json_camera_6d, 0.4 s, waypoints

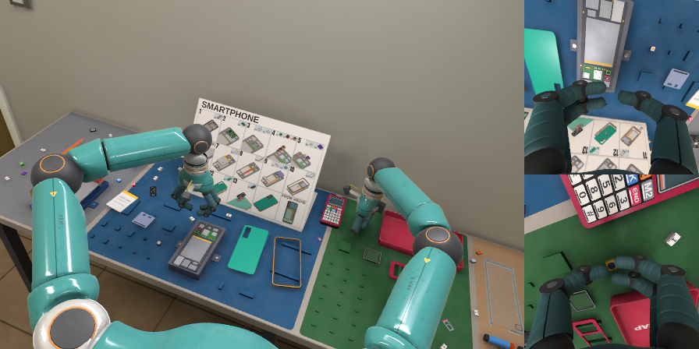R 292 164 1184, -10 75 66, 57 -49 65, 4, tips 0 -13 130, 12 11 131, -12 6 129. L -180 99 1050, -12 77 62, -97 -23 11, 14, tips 0 17 129, 12 -15 131, -12 -15 130. Base. Camera 881, 9 -76 -65
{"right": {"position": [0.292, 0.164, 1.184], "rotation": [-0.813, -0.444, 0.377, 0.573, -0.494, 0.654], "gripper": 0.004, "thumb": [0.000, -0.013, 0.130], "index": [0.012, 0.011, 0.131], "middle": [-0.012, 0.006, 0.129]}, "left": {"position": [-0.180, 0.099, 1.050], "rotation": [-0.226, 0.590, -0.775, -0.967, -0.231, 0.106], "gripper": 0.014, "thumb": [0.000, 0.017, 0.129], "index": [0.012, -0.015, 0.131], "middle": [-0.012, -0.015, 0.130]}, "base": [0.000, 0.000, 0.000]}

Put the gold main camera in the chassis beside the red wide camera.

{"right": {"position": [0.296, 0.128, 1.143], "rotation": [-0.813, -0.444, 0.377, 0.574, -0.494, 0.654], "gripper": 0.000, "thumb": [0.000, -0.010, 0.128], "index": [0.012, 0.006, 0.128], "middle": [-0.012, 0.006, 0.130]}, "left": {"position": [-0.180, 0.099, 1.050], "rotation": [-0.226, 0.590, -0.775, -0.967, -0.231, 0.106], "gripper": 0.014, "thumb": [0.000, 0.016, 0.129], "index": [0.012, -0.015, 0.131], "middle": [-0.012, -0.015, 0.130]}, "base": [0.000, 0.000, 0.000]}
